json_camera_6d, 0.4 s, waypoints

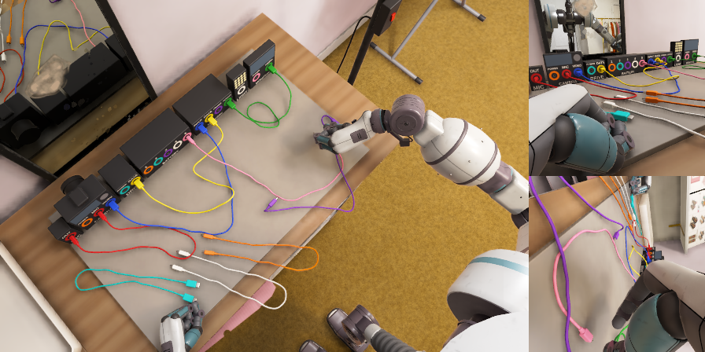R 175 -130 1122, -49 -29 83, -75 61 -23, 9, tips 21 37 153, 23 79 155, 8 54 93. L -188 372 1037, 29 -21 93, 53 85 3, 0, tips 46 -81 125, 29 -56 79, 8 -50 80. Base. Camera 1095, 0 -31 -95
{"right": {"position": [0.175, -0.130, 1.122], "rotation": [0.441, 0.735, 0.514, -0.754, 0.615, -0.232], "gripper": 0.009, "thumb": [0.021, 0.037, 0.153], "index": [0.023, 0.079, 0.155], "middle": [0.008, 0.054, 0.093]}, "left": {"position": [-0.188, 0.372, 1.037], "rotation": [0.795, -0.488, -0.360, 0.532, 0.846, 0.027], "gripper": 0.000, "thumb": [0.046, -0.081, 0.125], "index": [0.029, -0.056, 0.079], "middle": [0.008, -0.050, 0.080]}, "base": [0.000, 0.000, 0.000]}

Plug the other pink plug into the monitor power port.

{"right": {"position": [0.178, -0.120, 1.151], "rotation": [0.489, 0.641, 0.591, -0.633, 0.727, -0.265], "gripper": 0.010, "thumb": [0.021, 0.036, 0.153], "index": [0.023, 0.080, 0.155], "middle": [0.008, 0.054, 0.092]}, "left": {"position": [-0.189, 0.375, 1.047], "rotation": [0.788, -0.489, -0.375, 0.535, 0.844, 0.023], "gripper": 0.000, "thumb": [0.042, -0.081, 0.126], "index": [0.029, -0.056, 0.079], "middle": [0.007, -0.049, 0.082]}, "base": [0.000, 0.000, 0.000]}
